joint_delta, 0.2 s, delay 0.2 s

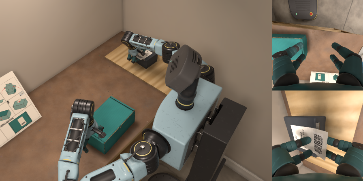R joints 74 35 -82 33 58 -83 -78, 582 -504 83, -8 -43 -90, 16 88 -44, 25, tips 19 -21 109, 19 20 108, -19 21 109, -19 -21 108. L joints 80 69 -65 133 98 -103 -25, 347 228 255, 0 0 -100, 0 100 0, 70, tips 19 43 129, 19 -43 129, -19 -43 129, -19 43 129. Torso joints 704. Base. Camera -171 674 1311, 37 -56 -74, -83 -56 2

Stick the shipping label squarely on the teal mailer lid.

R504506501513499491504490t500505500i500495500m500496500r500504500 L500500500500500500500501t500500500i500500500m500500500r500499500 B500500500
